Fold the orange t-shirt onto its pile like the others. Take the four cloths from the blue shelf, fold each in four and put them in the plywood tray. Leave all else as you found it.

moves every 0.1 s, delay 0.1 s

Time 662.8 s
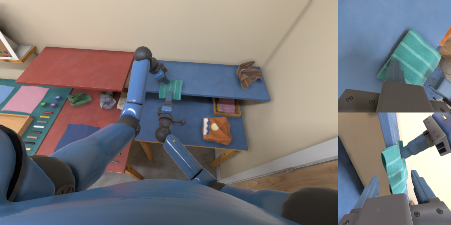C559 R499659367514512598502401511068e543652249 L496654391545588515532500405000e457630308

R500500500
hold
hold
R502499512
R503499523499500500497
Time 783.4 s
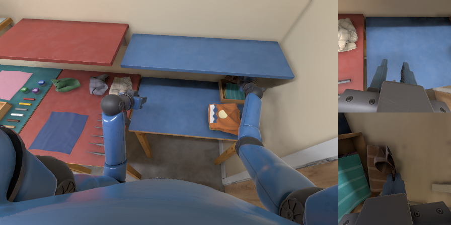C559 R613666415511538592505407537004e575635288 L464645356526571565593500464031e446653255

R500505495494500501500
R499505492492500501500
R498506489492500501500
R498505488492500501500
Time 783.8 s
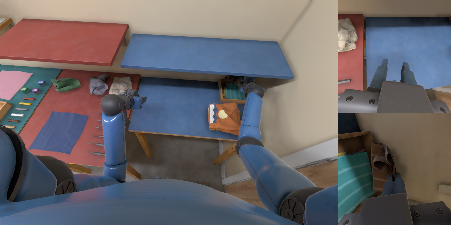C559 R612668412510546588506411546004e575635287 L464645356526571565593500464031e446653255

R499505487492500501500
R499505487493500501500
R499505488494500501500
R498505489494500501500
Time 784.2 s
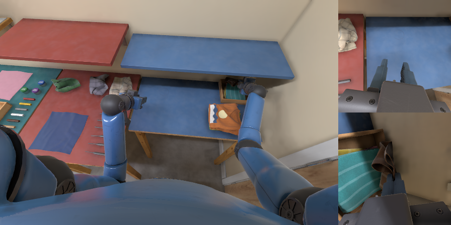C559 R612670407510555583507417555004e574637285 L464645356526571565593500464031e446653255

R498506488494500500500
R498506488494500500500
R498505488494500501500
R498505487494500501500
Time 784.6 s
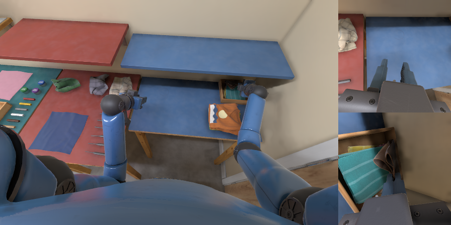C559 R611673401509564577508423563004e573638283 L464645356526571565593500464031e446653255

R499506486494500501500
R498507487494500501500
R498507488494500501500
R498506490495500500500
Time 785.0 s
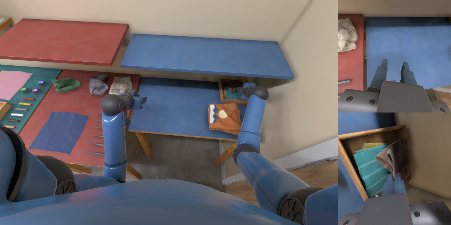C559 R610676395508570571509428569004e572639281 L464645356526571565593500464031e446653255

R499506492495500500500
R499507493495500501500
R499506494495500501500
R500504497
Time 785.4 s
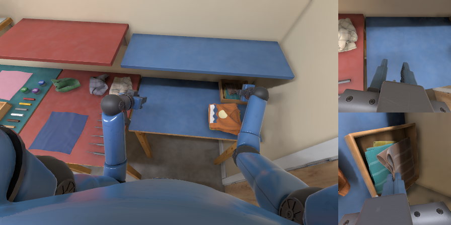C559 R609679392508575565510434575004e572640280 L464645356526571565593500464031e446653255

hold
hold
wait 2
R499502500499500500500
R499505500498500500500
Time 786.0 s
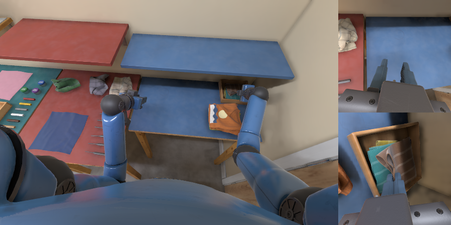C559 R609679392508576565510435575004e572640281 L464645356526571565593500464031e446653255

R500507499498500500500
R500507499498500500500
R500507499498500500500
R499506500498500500500
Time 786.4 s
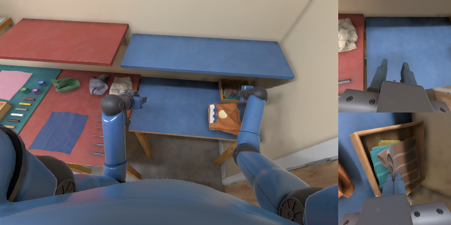C559 R609683391508578563510437577004e572639282 L464645356526571565593500464031e446653255

R499504500
hold
hold
hold
R501500499499500500510
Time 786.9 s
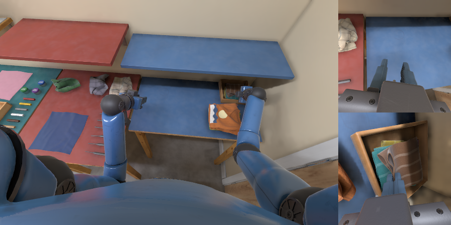C559 R609684391508578562510438578004e572639282 L464645356526571565593500464031e446653255

R501500499499500500508
hold
R500499499499500500510
hold
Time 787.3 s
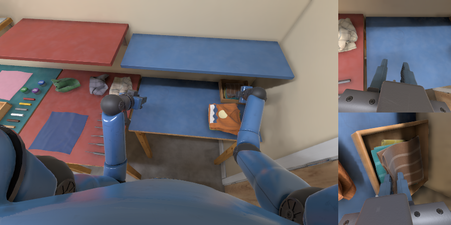C559 R609684391508579560510439579013e573639282 L464645356526571565593500464031e446653255

hold
R500497498502500500500
R500493496504500499500
R499490492505500499500
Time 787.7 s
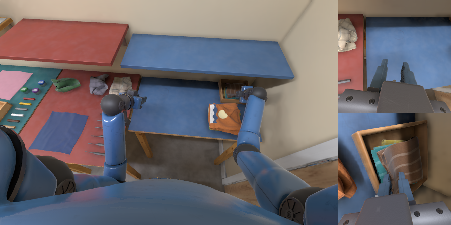C559 R609683390508578562509438578018e572639282 L464645356526571565593500464031e446653255

R498486491506500499500
R498485489506500500500
R498485489507500500503
R496485489507500499500
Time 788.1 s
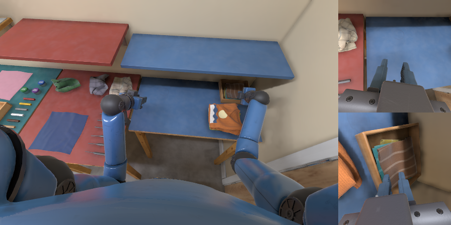C559 R608676386509571570509430571018e570644273 L464645356526571565593500464031e446653255

R495484489507500499500
R493484489507500499500
R490484488508500499500
R488484486508500499500
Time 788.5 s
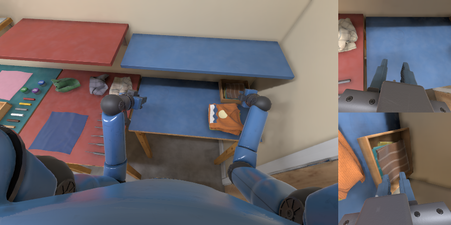C559 R606670381510564576508423564021e567647267 L464645356526571565593500464031e446653255

R486483485507500499503
R483484484505500500500
R480484482503500500500
R475484480
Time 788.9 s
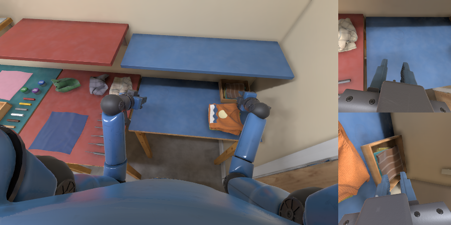C559 R598662373511556582507417556024e560651255 L464645356526571565593500464031e446653255

R471484479501500500505
R468484478502500500500
R467484478502500500500
R467486480502500500500
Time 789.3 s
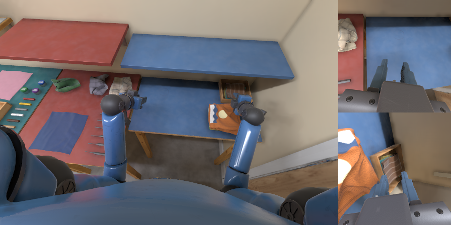C559 R584655363511554583507416554029e555653244 L464645356526571565593500464031e446653255

R467488483502499500505
R468490486
R469491487500500500503
R468491488
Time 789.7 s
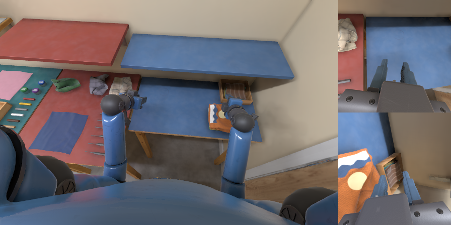C559 R569650356511553584507415553037e553653236 L464645356526571565593500464031e446653255

R468491489
R468492490
R468493491500500500505
R467494492
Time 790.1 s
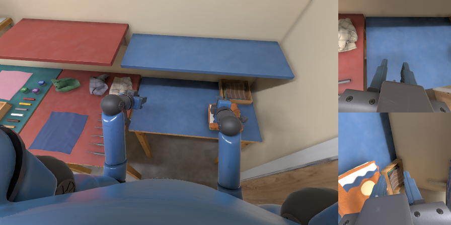C559 R555646352511553584507415553042e553653232 L464645356526571566593500464031e446653255

R467494493
R467495494
R469497495
R481498498
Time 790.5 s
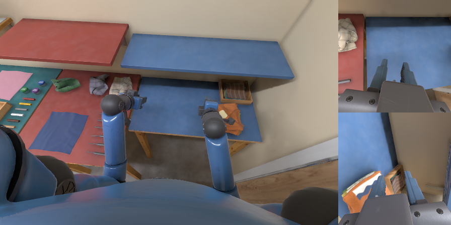C559 R542644349512553584507415553042e554653233 L464645356526571565593500464031e446653255

R494499500500499500503
hold
hold
hold
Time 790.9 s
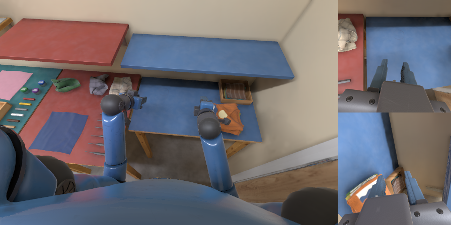C559 R539644349511553584506415553042e554653234 L464645356526571565593500464031e446653255

hold
hold
hold
hold
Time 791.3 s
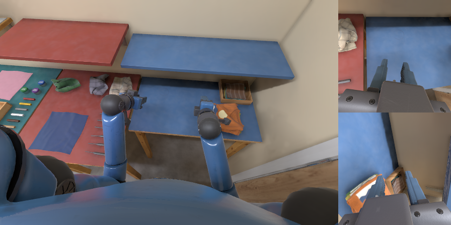C559 R539644349511553584506415553045e554653234 L464645356526571565593500464031e446653255

hold
hold
hold
hold
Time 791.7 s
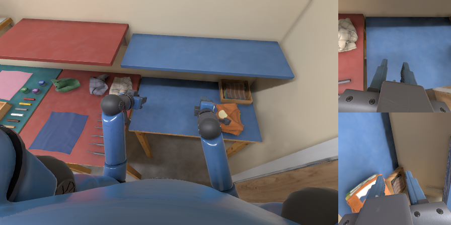C559 R539644349511553584506415553045e554653234 L464645356526571565593500464031e446653255

done
